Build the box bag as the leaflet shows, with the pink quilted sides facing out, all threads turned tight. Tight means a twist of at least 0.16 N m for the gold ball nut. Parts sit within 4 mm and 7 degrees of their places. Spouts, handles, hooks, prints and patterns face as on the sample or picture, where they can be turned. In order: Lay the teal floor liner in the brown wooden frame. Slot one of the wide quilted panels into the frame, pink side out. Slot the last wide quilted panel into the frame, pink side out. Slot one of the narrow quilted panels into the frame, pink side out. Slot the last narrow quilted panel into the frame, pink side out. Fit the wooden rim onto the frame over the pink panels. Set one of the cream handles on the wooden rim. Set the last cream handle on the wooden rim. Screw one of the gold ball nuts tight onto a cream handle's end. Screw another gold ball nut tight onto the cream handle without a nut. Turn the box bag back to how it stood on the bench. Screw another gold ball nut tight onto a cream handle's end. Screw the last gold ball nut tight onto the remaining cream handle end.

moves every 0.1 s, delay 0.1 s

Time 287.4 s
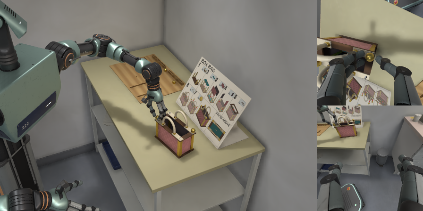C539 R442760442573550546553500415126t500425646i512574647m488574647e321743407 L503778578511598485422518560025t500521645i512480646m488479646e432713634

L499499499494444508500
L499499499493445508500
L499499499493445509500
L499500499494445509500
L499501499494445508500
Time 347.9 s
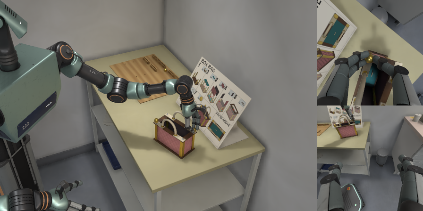C539 R442760442573550546553500415126t500425646i512574647m488574647e320743407 L546779557524596486450501414010t500514644i512490645m488484647e457743582

L498500500t500490496i500506498m500512496
Lt500500499i500501500m500501500
Lt500501500i500499500m500498500
Lt500502500i500498500m500497500
Lt500503500i500497500m500496500
Lt500507500i500491500m500492500
Lt500507500i500489500m500494499
Lt500504501i500488501m500497500
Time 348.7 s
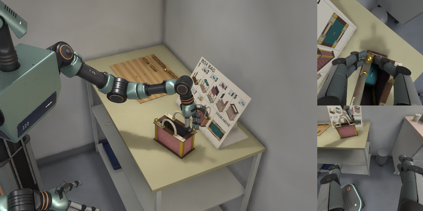C539 R442760442573550546553500415126t500425646i512574647m488574647e320743407 L546779557524596486450500414023t500521645i512483646m488478647e457743582

Lt500502501i500495501m500500499
Li500499501
L500495500
L499489500
L499484500
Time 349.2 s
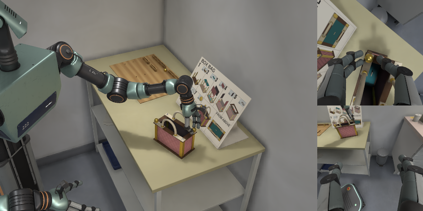C539 R442760442573550546553500415126t500425646i512574647m488574647e320743407 L546778557524596486450500414030t500524646i512476647m488477646e457743582

L498483501
L498486501
hold
hold
hold
